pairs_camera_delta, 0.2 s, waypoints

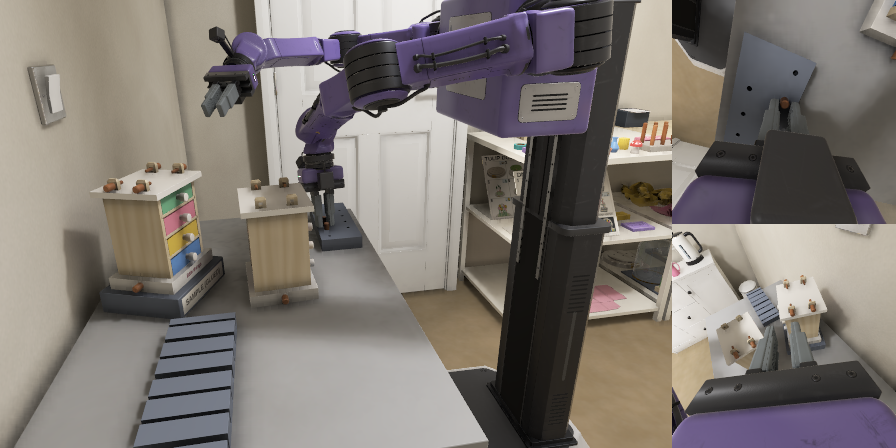R -238 -229 931, -20 74 -65, -97 -4 25, 21. L -26 -7 1085, 8 98 20, -94 14 -30, 16. Base. Camera 428, -3 -93 -36

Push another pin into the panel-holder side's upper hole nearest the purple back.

R: position x=+0 y=+0 z=+0 | L: position x=+0 y=+0 z=+0 grip=-3
